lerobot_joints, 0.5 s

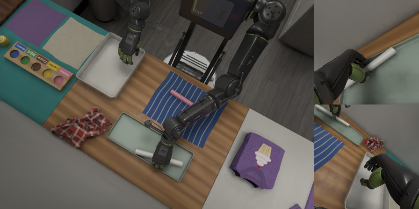R joints 78 70 -80 142 -129 80 -104, 388 -220 945, 1 4 -100, 100 -2 1, 37, tips 15 21 125, 21 73 125, 4 73 125, -12 73 122, -28 75 109. L joints 63 3 -49 41 16 -58 44, 724 108 827, 10 2 -99, -98 -16 -10, 18, tips 16 -31 123, 19 -65 125, 4 -64 125, -13 -62 122, -28 -62 109. Torso joints 392. Base. Camera 771 102 1820, -26 -12 -96, -50 87 3
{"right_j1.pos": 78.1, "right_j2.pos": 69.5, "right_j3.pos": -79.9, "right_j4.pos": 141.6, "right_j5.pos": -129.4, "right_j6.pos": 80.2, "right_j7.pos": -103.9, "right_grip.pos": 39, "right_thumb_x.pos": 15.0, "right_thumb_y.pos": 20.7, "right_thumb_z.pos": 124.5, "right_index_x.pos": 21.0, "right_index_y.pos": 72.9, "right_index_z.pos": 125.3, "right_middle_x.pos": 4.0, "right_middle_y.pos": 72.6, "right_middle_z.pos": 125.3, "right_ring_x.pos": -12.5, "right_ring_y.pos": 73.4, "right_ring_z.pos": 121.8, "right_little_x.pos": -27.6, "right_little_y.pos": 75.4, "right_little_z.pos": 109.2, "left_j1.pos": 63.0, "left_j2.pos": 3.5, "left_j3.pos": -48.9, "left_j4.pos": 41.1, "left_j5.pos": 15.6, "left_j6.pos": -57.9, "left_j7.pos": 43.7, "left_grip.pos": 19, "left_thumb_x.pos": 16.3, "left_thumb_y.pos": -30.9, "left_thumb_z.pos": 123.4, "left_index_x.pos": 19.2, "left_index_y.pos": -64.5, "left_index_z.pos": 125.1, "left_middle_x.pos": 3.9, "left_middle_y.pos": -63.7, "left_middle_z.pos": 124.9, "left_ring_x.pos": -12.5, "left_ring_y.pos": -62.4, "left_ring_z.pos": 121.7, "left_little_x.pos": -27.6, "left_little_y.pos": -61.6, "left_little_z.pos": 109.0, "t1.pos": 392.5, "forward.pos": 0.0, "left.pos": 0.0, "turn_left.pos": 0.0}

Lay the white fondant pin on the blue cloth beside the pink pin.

{"right_j1.pos": 77.4, "right_j2.pos": 65.2, "right_j3.pos": -84.2, "right_j4.pos": 143.7, "right_j5.pos": -134.0, "right_j6.pos": 82.9, "right_j7.pos": -97.8, "right_grip.pos": 39, "right_thumb_x.pos": 15.1, "right_thumb_y.pos": 20.4, "right_thumb_z.pos": 124.5, "right_index_x.pos": 21.0, "right_index_y.pos": 73.0, "right_index_z.pos": 125.2, "right_middle_x.pos": 4.1, "right_middle_y.pos": 72.6, "right_middle_z.pos": 125.2, "right_ring_x.pos": -12.4, "right_ring_y.pos": 73.0, "right_ring_z.pos": 121.8, "right_little_x.pos": -27.6, "right_little_y.pos": 75.8, "right_little_z.pos": 109.2, "left_j1.pos": 60.7, "left_j2.pos": 9.7, "left_j3.pos": -49.6, "left_j4.pos": 62.8, "left_j5.pos": 17.6, "left_j6.pos": -72.3, "left_j7.pos": 46.0, "left_grip.pos": 3, "left_thumb_x.pos": 17.5, "left_thumb_y.pos": -64.4, "left_thumb_z.pos": 107.3, "left_index_x.pos": 19.5, "left_index_y.pos": -39.5, "left_index_z.pos": 115.2, "left_middle_x.pos": 4.5, "left_middle_y.pos": -52.6, "left_middle_z.pos": 120.7, "left_ring_x.pos": -11.9, "left_ring_y.pos": -57.1, "left_ring_z.pos": 120.0, "left_little_x.pos": -27.6, "left_little_y.pos": -60.1, "left_little_z.pos": 109.1, "t1.pos": 393.4, "forward.pos": 0.0, "left.pos": 0.1, "turn_left.pos": 0.0}
